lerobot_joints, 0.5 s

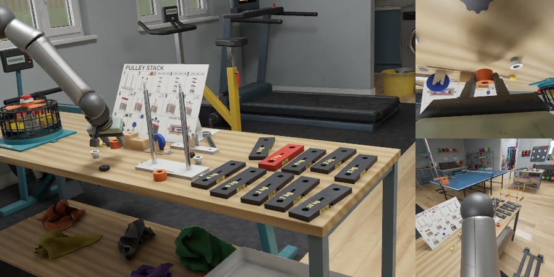R joints 47 49 -9 95 66 54 -132, 502 -368 836, 58 34 -74, -50 86 0, 39. Torso joints 497. Base. Camera -548 -1622 1294, 75 60 -28, 61 -79 -9
{"j1.pos": 46.9, "j2.pos": 49.0, "j3.pos": -8.5, "j4.pos": 95.1, "j5.pos": 66.3, "j6.pos": 54.1, "j7.pos": -132.3, "grip.pos": 35, "t1.pos": 497.4, "forward.pos": 0.0, "left.pos": 0.0, "turn_left.pos": 0.0}

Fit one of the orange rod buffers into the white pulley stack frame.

{"j1.pos": 44.9, "j2.pos": 39.9, "j3.pos": -13.3, "j4.pos": 92.3, "j5.pos": 60.8, "j6.pos": 62.2, "j7.pos": -121.6, "grip.pos": 0, "t1.pos": 498.0, "forward.pos": 0.0, "left.pos": 0.0, "turn_left.pos": 0.0}
